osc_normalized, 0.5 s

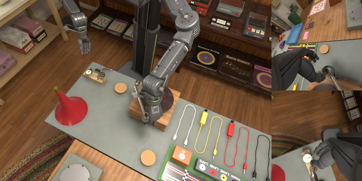R 472 -57 172, 55 50 -67, -50 -45 -74, 19, tips 12 23 105, 18 55 106, 3 55 105, -10 55 102, -23 57 92. L 554 545 231, -12 -25 -96, -49 -83 27, 46, tips 13 -10 104, 20 -68 105, 5 -69 106, -8 -34 56, -18 -33 49. Base. Camera 850 692 989, -41 -32 -85, -66 75 3

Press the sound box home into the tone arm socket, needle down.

[0.000, 0.000, 0.000, 0.000, 0.000, 0.000, -1.00, 0.005, -0.199, -0.012, 0.011, 0.200, -0.014, 0.016, 0.207, -0.002, 0.008, -0.131, -0.284, 0.032, -0.151, -0.239, 0.000, 0.000, 0.000, 0.000, 0.000, 0.000, -0.15, 0.000, 0.000, 0.000, 0.000, 0.000, 0.000, 0.000, 0.000, 0.000, 0.000, 0.000, 0.000, 0.000, 0.000, 0.000, 0.000, 0.000, 0.000]
